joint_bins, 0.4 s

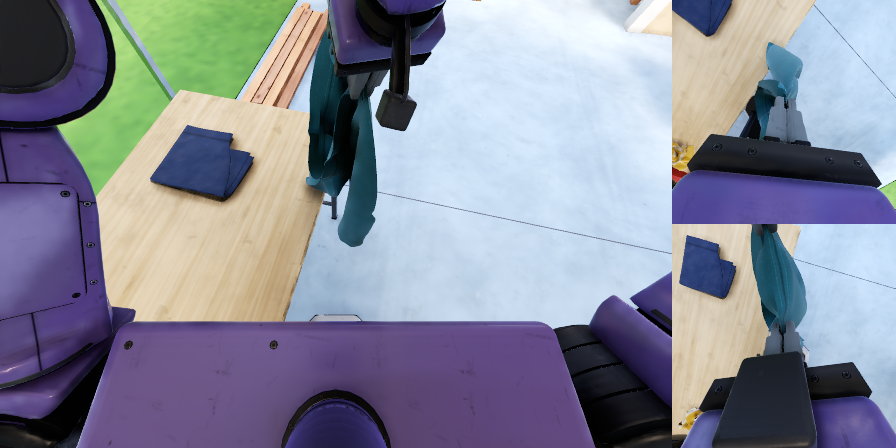R joints 145 32 79 112 -38 -94 94, 423 -34 516, 47 11 -87, 22 -97 0, 7. L joints 142 -9 43 47 13 -115 -93, 553 -4 532, 12 3 -99, 22 -98 0, 4. Torso joints 839. Base. Head 0 64. Camera 113 -1 733, 44 0 -90, 0 -100 0

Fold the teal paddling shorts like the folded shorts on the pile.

128 128 128 128 128 128 128 13 128 129 128 129 128 129 128 14 128 128 128 97 128 128
